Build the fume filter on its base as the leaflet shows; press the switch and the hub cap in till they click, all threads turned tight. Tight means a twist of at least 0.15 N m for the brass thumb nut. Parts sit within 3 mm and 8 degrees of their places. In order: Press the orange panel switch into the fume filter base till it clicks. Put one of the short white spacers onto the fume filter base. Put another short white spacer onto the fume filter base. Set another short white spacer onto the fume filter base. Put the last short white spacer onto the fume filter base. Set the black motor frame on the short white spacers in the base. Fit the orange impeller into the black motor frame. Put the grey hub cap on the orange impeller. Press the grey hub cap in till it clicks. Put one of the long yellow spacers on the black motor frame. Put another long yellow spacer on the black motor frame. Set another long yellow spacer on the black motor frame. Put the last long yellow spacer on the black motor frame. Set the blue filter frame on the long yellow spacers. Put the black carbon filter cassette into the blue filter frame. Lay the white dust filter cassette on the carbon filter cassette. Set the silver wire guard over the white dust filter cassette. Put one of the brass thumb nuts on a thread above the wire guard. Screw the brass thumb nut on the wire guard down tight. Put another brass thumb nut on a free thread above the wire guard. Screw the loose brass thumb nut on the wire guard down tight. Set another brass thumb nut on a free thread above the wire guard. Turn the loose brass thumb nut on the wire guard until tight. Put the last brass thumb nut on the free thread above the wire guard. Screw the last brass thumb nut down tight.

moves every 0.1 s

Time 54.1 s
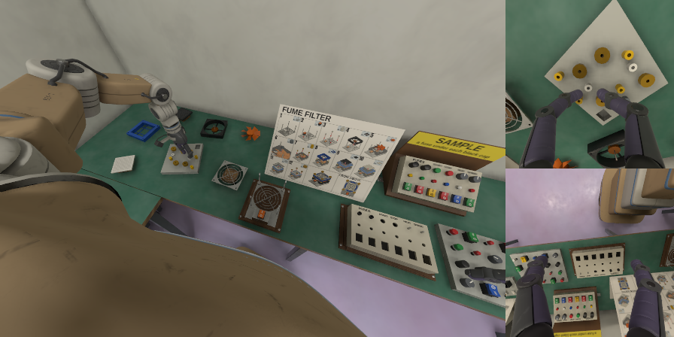C554 R610582245500600500412500547126t500426646i500574647e627503195 L425645374500600500423500563021t500519646i500481646e406546332 E528555

hold
hold
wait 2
L501498498
hold
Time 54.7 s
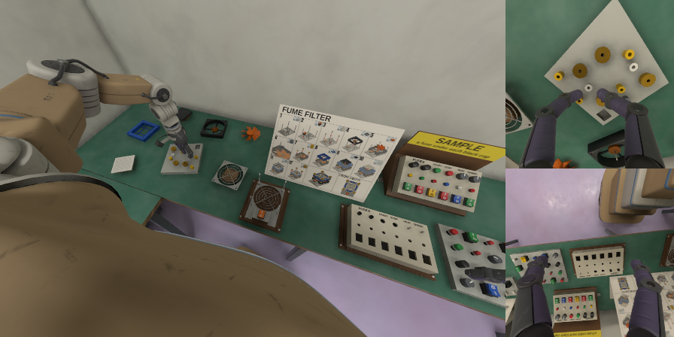C554 R610582245500600500412500547126t500426646i500574647e627503195 L425645374500600500423500564021t500519646i500481646e406546332 E528555

L501498498
hold
hold
L500498499
L500501499
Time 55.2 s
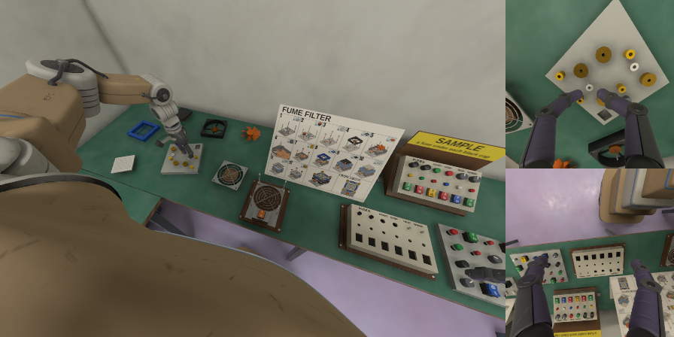C554 R610582245500600500412500547126t500426646i500574647e627503195 L425645374500600500423500564021t500519646i500481646e406546332 E528555

L500507499
L500511498500500501500
L500511499
L500509499t500496500i500505500
